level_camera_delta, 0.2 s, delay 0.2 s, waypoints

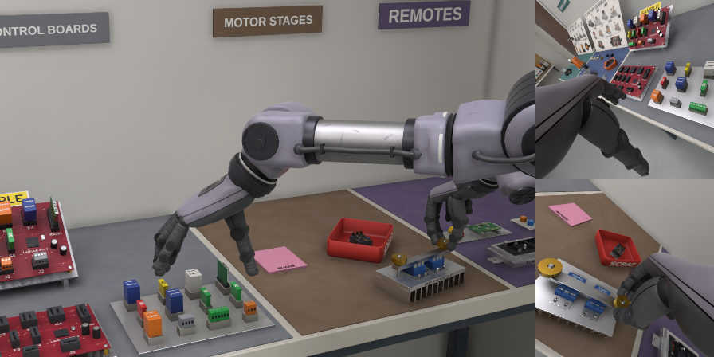R 329 547 1302, -1 100 -1, -51 1 86, 18, tips 14 30 124, 22 62 126, 5 62 125, -12 42 56, -28 39 51. L -72 448 970, 0 100 0, 99 0 -17, 96, tips 15 12 123, 26 -105 124, 5 -106 125, -16 -106 122, -40 -102 103. Base. Camera 1483, 1 32 95, 100 -2 0

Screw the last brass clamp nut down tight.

R499500501501563499485t503517494i499490496m500492496r500500500l500500501 L499500500 B500500500
